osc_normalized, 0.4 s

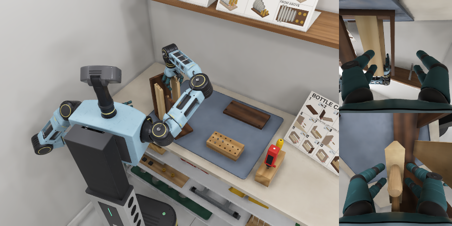R 509 -107 236, 0 0 -100, -79 61 0, 42, tips 18 -29 131, 19 29 131, -19 29 131, -19 -29 131. L 364 90 117, 81 -59 0, 59 81 0, 86, tips 19 51 131, 19 -51 131, -19 -51 131, -19 51 131. Base. Camera -655 -645 1291, 63 32 -71, 37 -92 -8

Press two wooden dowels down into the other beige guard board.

[-0.004, -0.002, -0.090, 0.000, 0.000, 0.000, 0.25, 0.000, 0.000, 0.000, 0.000, 0.000, 0.000, 0.000, 0.000, 0.000, 0.000, 0.000, 0.000, -0.003, 0.001, 0.001, 0.000, 0.000, 0.000, -0.55, 0.000, 0.000, 0.000, 0.000, 0.000, 0.000, 0.000, 0.000, 0.000, 0.000, 0.000, 0.000, 0.000, 0.000, 0.000]
